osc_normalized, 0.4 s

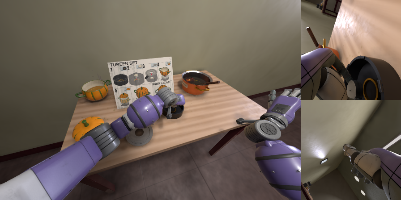R 515 -547 202, 30 -90 -33, 51 -15 85, 0, tips 64 96 79, 23 80 105, 4 84 111, -13 78 106. L 629 -99 57, 53 18 -83, -34 94 -1, 20, tips 15 -21 124, 15 -69 125, 6 -45 63, -10 -43 55. Base. Head 5 43. Camera 173 7 507, 73 7 -68, 9 -100 0

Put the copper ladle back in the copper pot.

[0.000, 0.000, 0.000, 0.000, 0.000, 0.000, 1.00, 0.000, 0.000, 0.000, 0.000, 0.000, 0.000, 0.000, 0.000, 0.000, 0.000, 0.000, 0.000, 0.002, 0.005, -0.165, 0.000, 0.000, 0.000, 0.89, 0.000, 0.000, 0.000, 0.000, 0.000, 0.000, 0.000, 0.000, 0.000, 0.000, 0.000, 0.000, 0.000, 0.000, 0.000, 0.000, 0.000]
